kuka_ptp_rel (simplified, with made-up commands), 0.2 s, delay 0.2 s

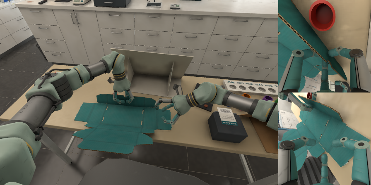R joints 74 29 -97 82 -69 52 -77, 514 10 66, -11 75 -65, -1 -66 -75, 46, tips 0 -33 135, 26 15 133, -26 15 133. L joints 71 30 -77 63 -126 108 3, 565 205 34, -20 -19 -96, 97 9 -22, 14, tips 0 20 132, 11 -6 133, -12 -6 133. Torso joints 424. Base. Camera 107 19 611, 68 16 -72, 23 -97 0

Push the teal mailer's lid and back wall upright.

R: PTP_REL {A1 -1.91, A2 -0.87, A3 0.34, A4 -2.46, A5 0.25, A6 0.05, A7 -2.39}
R: GRIP(38.4)
R: SET_thumb({thumb_x 0.0, thumb_y -4.0, thumb_z 2.3})
R: SET_index({index_x 4.4, index_y 2.6, index_z 3.4})
R: SET_middle({middle_x -4.4, middle_y 2.5, middle_z 3.4})
L: PTP_REL {A1 0.00, A2 0.02, A3 0.01, A4 0.05, A5 0.00, A6 0.00, A7 0.03}
L: GRIP(65.9)
L: SET_thumb({thumb_x 0.0, thumb_y 2.5, thumb_z 2.0})
L: SET_index({index_x 0.6, index_y -1.1, index_z 1.7})
L: SET_middle({middle_x -1.3, middle_y -1.1, middle_z 1.5})
